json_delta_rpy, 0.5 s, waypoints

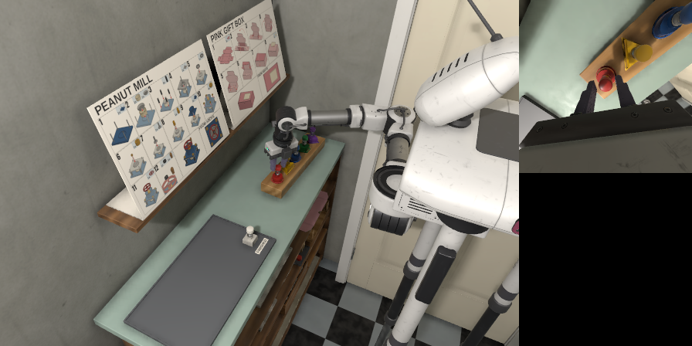R 665 -232 111, 13 -9 -99, -55 -83 0, 35. Base. Camera 233 817 1015, 34 -69 -64, -90 -44 1

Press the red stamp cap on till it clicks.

{"arm": {"position": {"x": 0.3, "y": 0.8, "z": 19.8}, "rotation": {"roll": 1.8, "pitch": 2.8, "yaw": -5.6}}, "base": {"forward": 0.0, "left": -0.1, "turn_left": 0.0}}
